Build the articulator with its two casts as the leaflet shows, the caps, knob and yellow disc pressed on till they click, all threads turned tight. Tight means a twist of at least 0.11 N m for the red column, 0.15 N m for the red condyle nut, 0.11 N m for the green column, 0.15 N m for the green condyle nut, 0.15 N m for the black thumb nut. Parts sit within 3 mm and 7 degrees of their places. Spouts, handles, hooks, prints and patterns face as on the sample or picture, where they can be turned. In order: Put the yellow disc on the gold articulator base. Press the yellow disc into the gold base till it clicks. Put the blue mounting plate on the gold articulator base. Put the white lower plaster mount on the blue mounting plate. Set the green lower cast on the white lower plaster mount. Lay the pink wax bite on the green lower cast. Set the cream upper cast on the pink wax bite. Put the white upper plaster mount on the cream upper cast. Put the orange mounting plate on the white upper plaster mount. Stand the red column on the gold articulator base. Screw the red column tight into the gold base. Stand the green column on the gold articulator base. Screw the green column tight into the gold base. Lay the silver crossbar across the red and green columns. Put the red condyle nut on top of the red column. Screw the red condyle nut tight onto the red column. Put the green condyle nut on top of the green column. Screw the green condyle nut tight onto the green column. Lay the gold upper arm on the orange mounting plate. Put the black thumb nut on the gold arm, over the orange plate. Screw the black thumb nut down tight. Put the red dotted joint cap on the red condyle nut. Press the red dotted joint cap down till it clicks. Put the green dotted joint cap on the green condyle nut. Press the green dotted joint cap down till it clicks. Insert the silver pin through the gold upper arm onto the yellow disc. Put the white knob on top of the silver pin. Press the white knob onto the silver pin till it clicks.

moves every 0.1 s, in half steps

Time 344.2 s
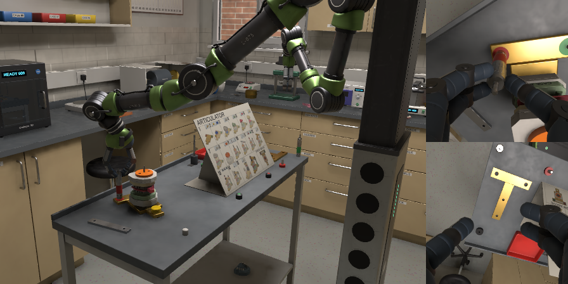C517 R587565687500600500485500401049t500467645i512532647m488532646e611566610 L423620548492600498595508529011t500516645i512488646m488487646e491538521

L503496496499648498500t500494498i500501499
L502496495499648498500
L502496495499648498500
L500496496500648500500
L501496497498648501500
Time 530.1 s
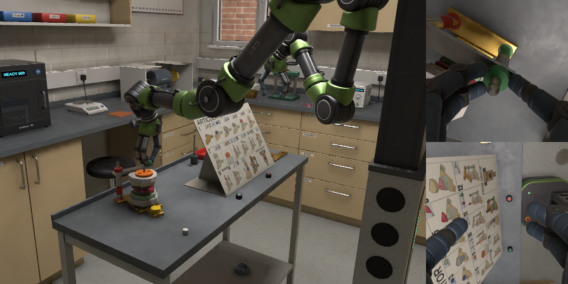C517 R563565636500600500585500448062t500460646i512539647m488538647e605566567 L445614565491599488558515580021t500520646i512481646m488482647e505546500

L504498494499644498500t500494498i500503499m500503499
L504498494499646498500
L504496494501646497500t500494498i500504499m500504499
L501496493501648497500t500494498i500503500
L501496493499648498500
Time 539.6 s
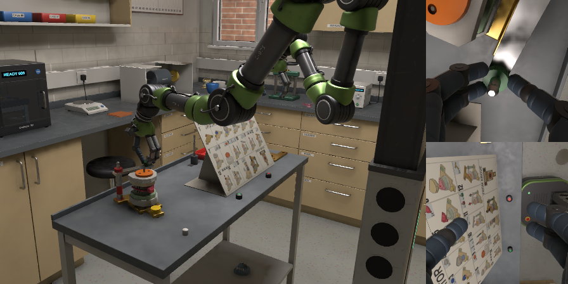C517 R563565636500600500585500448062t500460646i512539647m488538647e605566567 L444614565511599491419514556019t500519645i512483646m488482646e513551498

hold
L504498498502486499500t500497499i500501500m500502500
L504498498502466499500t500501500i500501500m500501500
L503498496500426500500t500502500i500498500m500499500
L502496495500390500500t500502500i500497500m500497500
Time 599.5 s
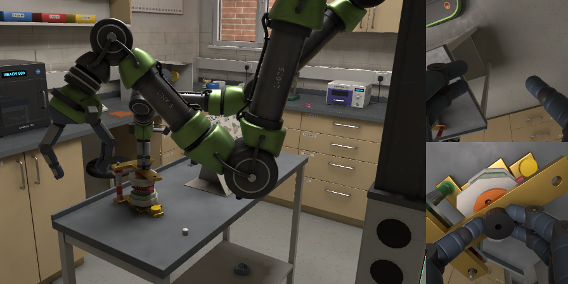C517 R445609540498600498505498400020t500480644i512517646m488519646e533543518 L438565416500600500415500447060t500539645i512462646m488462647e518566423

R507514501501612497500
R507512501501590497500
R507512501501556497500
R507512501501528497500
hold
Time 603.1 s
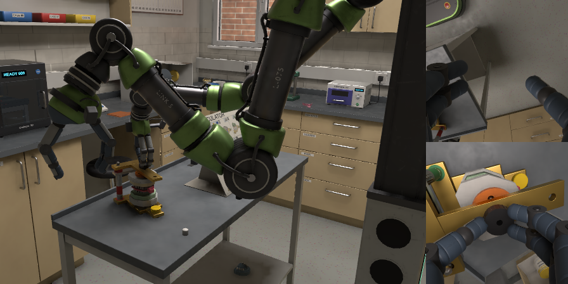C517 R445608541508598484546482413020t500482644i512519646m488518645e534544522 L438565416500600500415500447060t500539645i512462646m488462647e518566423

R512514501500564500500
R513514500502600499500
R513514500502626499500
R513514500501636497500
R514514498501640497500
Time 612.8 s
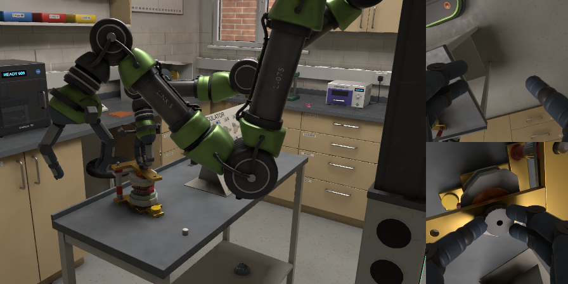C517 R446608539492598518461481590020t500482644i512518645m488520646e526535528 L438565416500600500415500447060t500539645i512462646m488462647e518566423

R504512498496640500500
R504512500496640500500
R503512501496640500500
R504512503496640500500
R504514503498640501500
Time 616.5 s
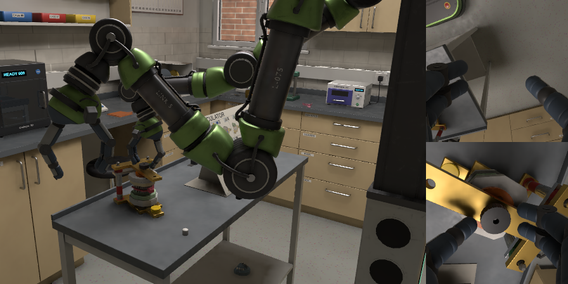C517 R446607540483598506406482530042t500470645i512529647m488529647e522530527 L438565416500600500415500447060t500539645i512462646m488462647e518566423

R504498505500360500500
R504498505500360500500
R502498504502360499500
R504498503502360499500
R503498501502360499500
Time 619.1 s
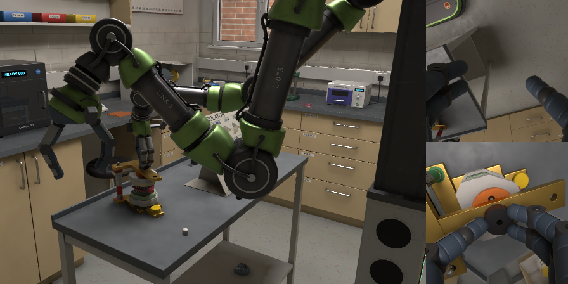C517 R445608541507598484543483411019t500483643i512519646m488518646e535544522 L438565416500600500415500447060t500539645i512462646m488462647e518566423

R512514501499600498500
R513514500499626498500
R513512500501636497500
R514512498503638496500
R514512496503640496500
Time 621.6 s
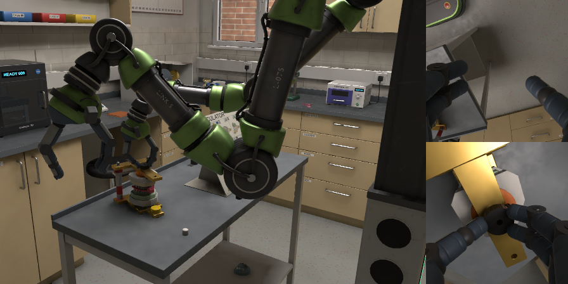C517 R445608540518598505595482526019t500483643i512519646m488518646e537546525 L438565416500600500415500447060t500539645i512462646m488462647e518566423

R505512502499560503500
hold
hold
hold
hold
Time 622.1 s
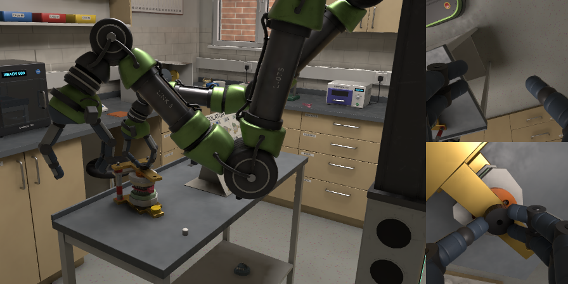C517 R445608540518598500598482501019t500483643i512519646m488518646e538546525 L438565416500600500415500447060t500539645i512462646m488462647e518566423

R506508499t500520491i500482493m500482493
R504502500t500507498i500494498m500494498
R503498501t500499500i500501500m500501500
R503496501t500498500i500502500m500502500
R503496501500494500500t500497500i500503500m500503500
R504496500500480500500t500497500i500504500m500504500
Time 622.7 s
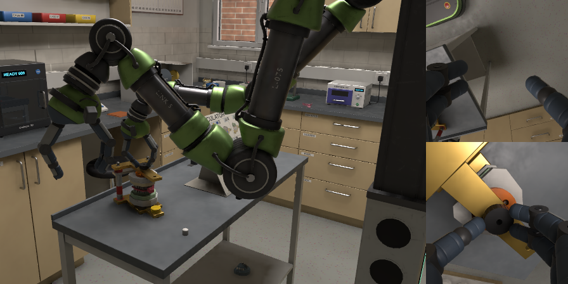C517 R445608540518598501598482503025t500479644i512521646m488521646e538546525 L437565416500600500415500447060t500539645i512462646m488462647e518566423

R505496497500444500500t500491500i500508500m500509500
R507496497498404501500t500492501i500507501
R506498495498376501500
R505498496498364501500
R503498496498362501500m500501501
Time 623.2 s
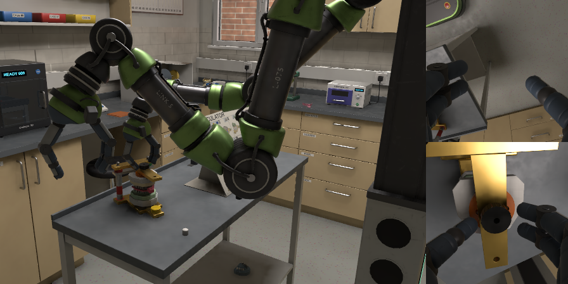C517 R446608539513598513570481569041t500471645i512529647m488529646e536545526 L438565416500600500415500447060t500539645i512462646m488462647e518566423

R504498498498360501500
R506498499498360501500
R506498499498360501500
R506498499498360501500
R508498498498360501500
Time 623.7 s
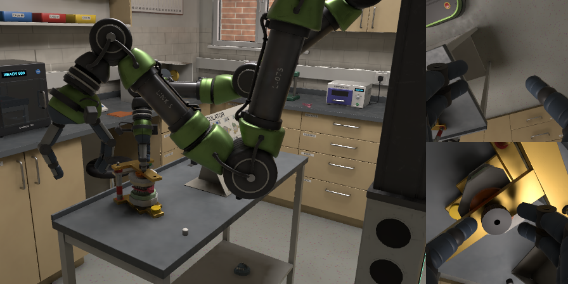C517 R446608540496598518477482595041t500471645i512529647m488529647e529538529 L438565416500600500415500447060t500539645i512462646m488462647e518566423

R507496501498362501500
R508496503499362498500
R508498503499362498500
R508498503499360498500
R505498502499360498500
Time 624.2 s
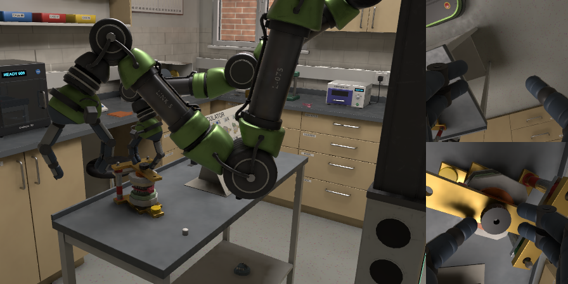C517 R446608540483598505406482530041t500471645i512529647m488529647e523531528 L438565416500600500415500447060t500539645i512462646m488462647e518566423

R505496502500360500500
R506498504500360500500
R504498505502360499500
R504498503502360499500
R502496504502360499500
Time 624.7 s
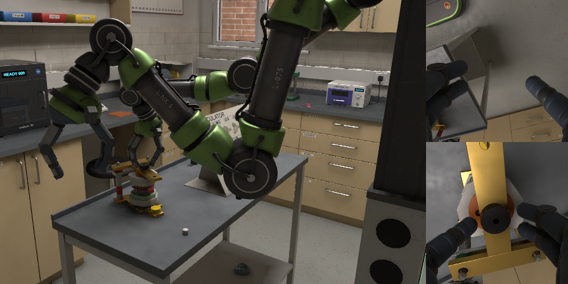C517 R446608540486598488426482435041t500471645i512529647m488529647e525534524 L438565416500600500415500447060t500539645i512462646m488462647e518566423

R502498504502360499500
R502498504502360499500
R501498502500360500500
R501500502501364502500
R501498502501382502500
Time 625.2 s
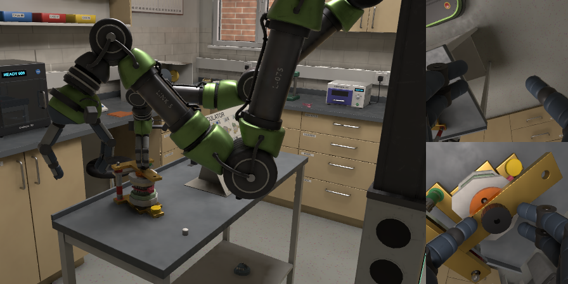C517 R445608540503598482517482403041t500471645i512529647m488529647e532541522 L438565416500600500415500447060t500539645i512462646m488462647e518566423

R501498502501406502500
R503498501503442501500
R503498501501470502500
hold
hold
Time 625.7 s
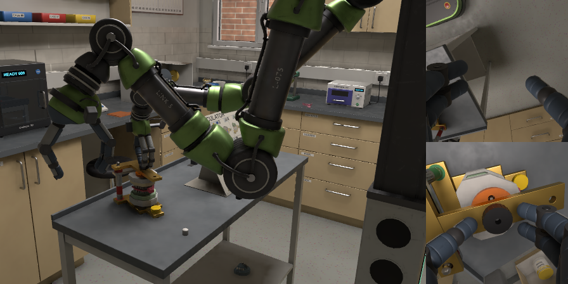C517 R445608541509598485549482415041t500471645i512529647m488529647e535545522 L438565416500600500415500447060t500539645i512462646m488462647e518566423

hold
R504498500500502500500
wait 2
R503500501t500507501i500491500m500491500
Rt500511501i500488500m500487500
Rt500511501i500488500m500487500
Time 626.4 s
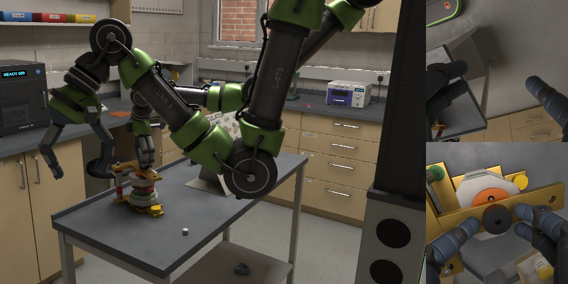C517 R445608541509598485548482414030t500476646i512523647m488523647e535545522 L438565416500600500415500447060t500539645i512462646m488462647e518566423

R504500503t500507500i500495500m500495500
R503500501t500508496i500494497m500495497
R503502501t500519490i500485493m500486493
R504506500t500529484i500476489m500477489
R506510499500502500500
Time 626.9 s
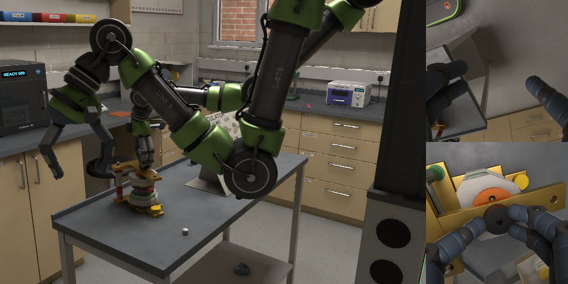C517 R445608541509598485548482414021t500481644i512519646m488518646e535544522 L438565416500600500415500447060t500539645i512462646m488462647e518566423

R509512500500510500500i500476490m500477491
R509514500502528499500m500478491
R512514501502564499500
R513514500500600500500
R513512500500626500500
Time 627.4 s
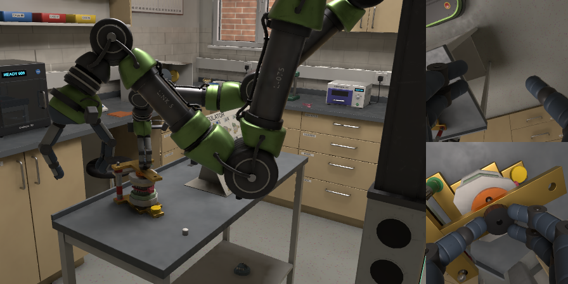C517 R445608541503598482520482404020t500482644i512519646m488518645e533542522 L438565416500600500415500447060t500539645i512462646m488462647e518566423

R513512500501636497500
R514512498501640497500
R514512496501640497500
R514512496501640497500
R513512494500640496500
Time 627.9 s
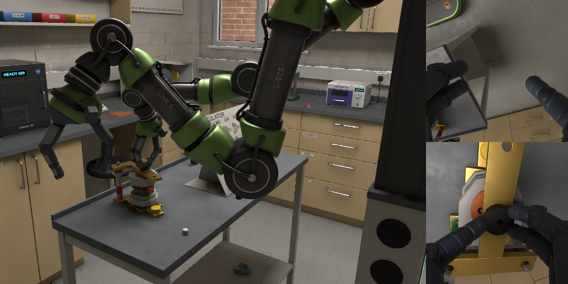C517 R446608540486598487429481432020t500482644i512519646m488518645e526536524 L438565416500600500415500447060t500539645i512462646m488462647e518566423

R511512495500640496500
R510512493500640496500
R510512493500640496500
R507512492498640496500
R506512493498640496500
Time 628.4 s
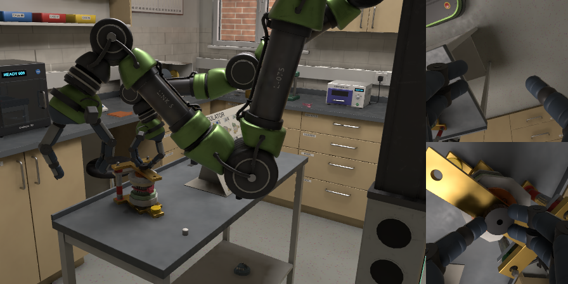C517 R446608540481598503403481515020t500482644i512519646m488518645e523531527 L438565416500600500415500447060t500539645i512462646m488462647e518566423

R506512493496640497500
R505512496496640497500t500526487i500475489
R505512496496640497500
R503512496497640499500
R501512497496640500500
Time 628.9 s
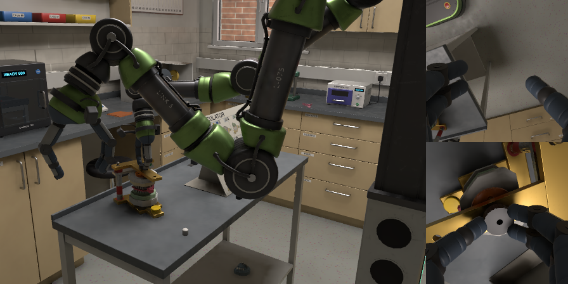C517 R446608539494598518471481594020t500482644i512519646m488518645e528536528 L438565416500600500415500447060t500539645i512462646m488462647e518566423

R502512499496640500500
R501512502496640500500
R501512502496640502500
R502512504498640501500
R502512504498640501500
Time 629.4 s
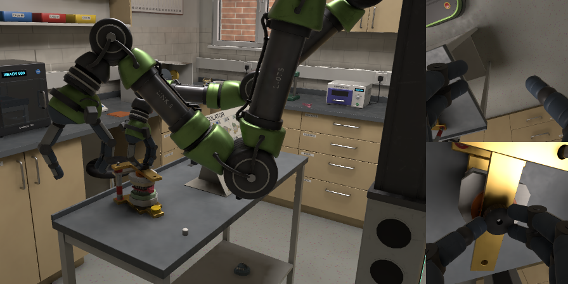C517 R445608539512598514565481574020t500482644i512519645m488518645e535543527 L438565416500600500415500447060t500539645i512462646m488462647e518566423

R503512505498636501500
R504512505499620503500
R504512505499596503500
R505512502499560503500
R505512502499530503500
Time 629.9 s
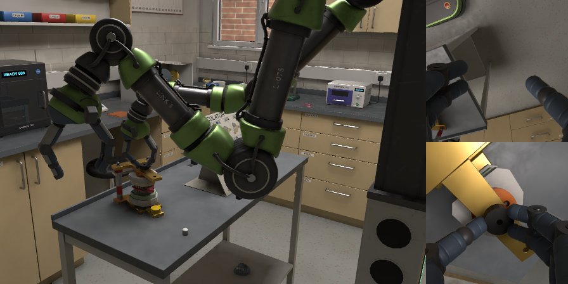C517 R445609540518598502598482508020t500482644i512519645m488518645e537546525 L438565416500600500415500447060t500539645i512462646m488462647e518566423

hold
R507512501
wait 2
R507506501t500514495i500487496m500489497
R504502500t500499500i500499500m500499500
R503498501t500499500i500501500m500501500
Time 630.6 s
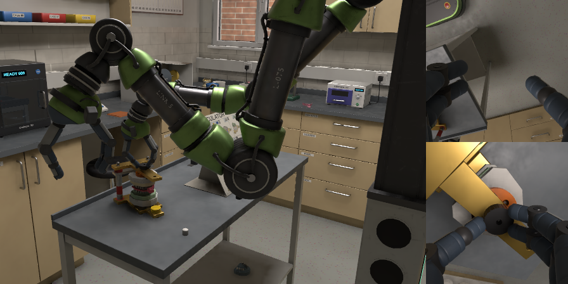C517 R445608540518598500598482500023t500480644i512520646m488519646e538546525 L438565416500600500415500447060t500539645i512462646m488462647e518566423

R503496501t500498500i500503500m500503500
R503496501500494500500t500498500i500504500m500504500
R504496500500480500500t500493500i500507500m500508500
R505496497500442500500t500492501m500508501
R507496497500404500500i500505501
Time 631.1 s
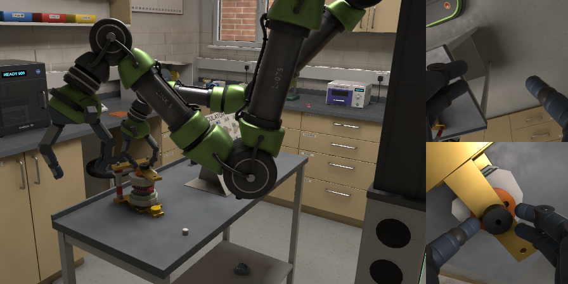C517 R445608540518598504596482519038t500472645i512527646m488527646e538546525 L438565416500600500415500447060t500539645i512462646m488462647e518566423

R506496495500376500500
R505498496498364501500
R504498498498362501500
R504498498496360502500
R506498499498360501500
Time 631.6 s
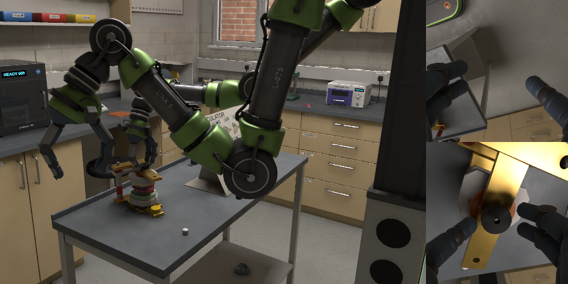C517 R446608539507598517536482591041t500470645i512529647m488528647e533542528 L438565416500600500415500447060t500539645i512462646m488462647e518566423

R506498499498360501500
R508498498498360501500
R506498499498360501500
R507498501497362499500
R507498501499362498500
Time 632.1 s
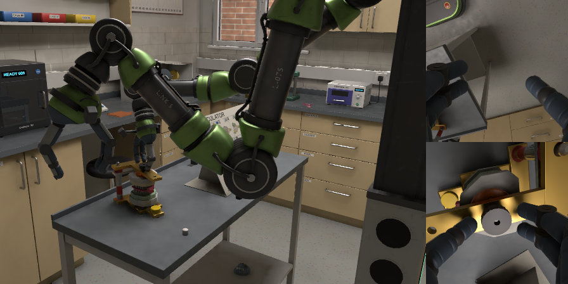C517 R446608540489598514441482578041t500470645i512529647m488528647e526535529 L438565416500600500415500447060t500539645i512462646m488462647e518566423

R508496503499362498500
R508496503500360500500
R506496504500360500500
R505498502499360498500
R504498503501360497500
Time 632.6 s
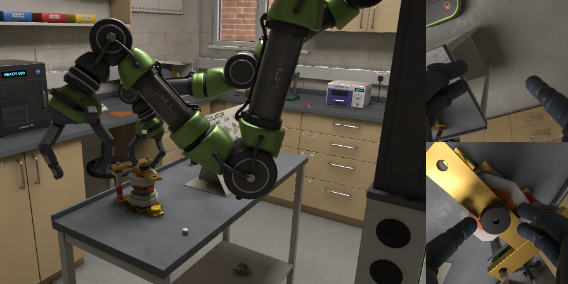C517 R446608540482598498402482490041t500470645i512529647m488528647e522531526 L438565416500600500415500447060t500539645i512462646m488462647e518566423

R504498505502360499500
R504498503502360499500
R504498503500360500500
R502498504502360499500
R502498504502360499500
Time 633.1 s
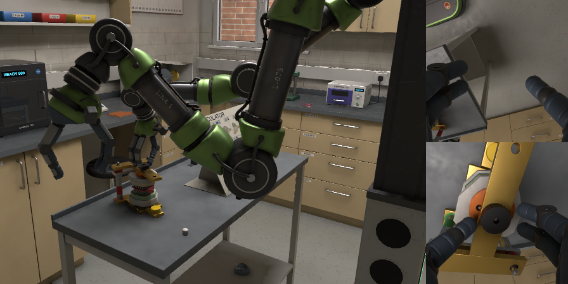C517 R446608540493598483458482411041t500470645i512529647m488528647e527537523 L438565416500600500415500447060t500539645i512462646m488462647e518566423

R501498502502360499500
R501498502500364500500
R501498502501382502500
R501498502501406502500
R503500501501442502500
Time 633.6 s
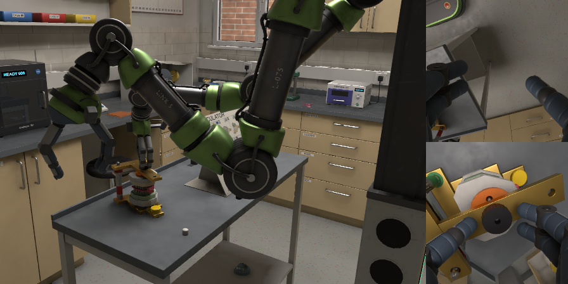C517 R445608540508598484542482411041t500470645i512529647m488528647e534543522 L438565416500600500415500447060t500539645i512462646m488462647e518566423

R503498501501470502500
hold
hold
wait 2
R503500501500502500500t500508500i500491500m500492500
Rt500512500i500488500m500488500
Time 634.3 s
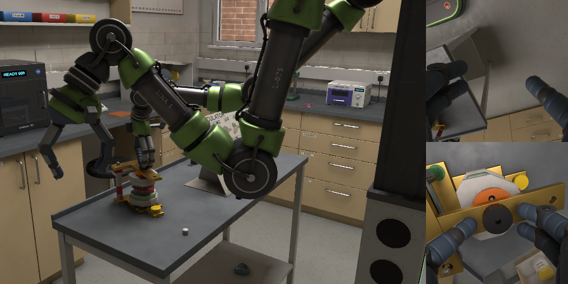C517 R445608541509598485549483414039t500472645i512528647m488527647e535544522 L438565416500600500415500447060t500539645i512462646m488462647e518566423

R503500501t500512500i500487500m500488500
Rt500506500i500495500m500495500
Rt500508497i500494498m500494498
R504502500t500519491i500485494m500485494
R504506500t500529484i500477489m500477489
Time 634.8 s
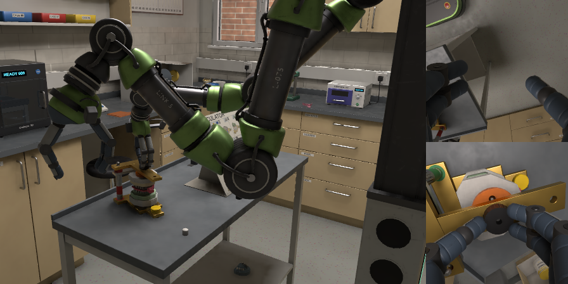C517 R445608541509598485548483414021t500481645i512518647m488519647e535544522 L438565416500600500415500447060t500539645i512462646m488462647e518566423

R507510501500502500500m500477489
R509512500500512500500t500528485i500476490m500476490
R509514500500528500500m500478491
R512514501500564500500
R512514501500598500500
